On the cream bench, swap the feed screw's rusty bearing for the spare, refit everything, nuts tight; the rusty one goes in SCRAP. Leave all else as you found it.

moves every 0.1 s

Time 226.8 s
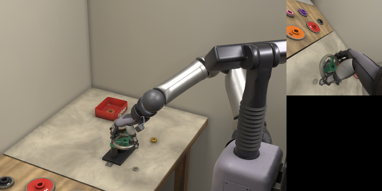C529 R486720566500600500411500546073t513495605i518580605m503581605r489576602e571659590

R492456546
R492463547
R492469547t501554494i498465496m501481498
R492476544e505510508
R493482540
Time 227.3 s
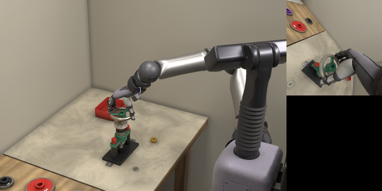C529 R483706585500600500411500545073t513495605i518580605m503581605r489576602e577661593

R494490533
R495496526
R497500516
hold
hold
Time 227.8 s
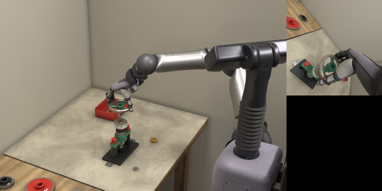C529 R481705595500600500411500545073t513495605i517580605m503581605r489576602e577664595

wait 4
R501498498t500554494
hold
R501498498
hold
hold
R500499498500499500500
R500502498
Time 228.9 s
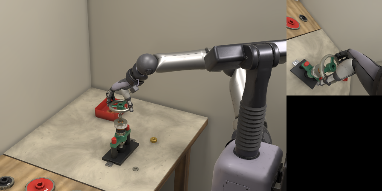C529 R481705594500600500411500545073t512494605i517580605m503581605r489576602e577664595

R500504498500498500500
R500505499500498500500
R500506499500497500500
R500506498
R500506498
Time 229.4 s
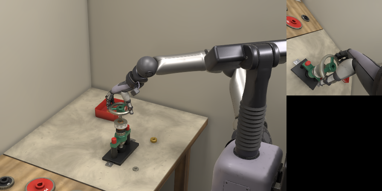C529 R481708594500600500409500542073t512494605i517580605m503581605r489576602e577665596

R500506498
R500506499
R500506499
R500505499t501553495r502492500
R500505499
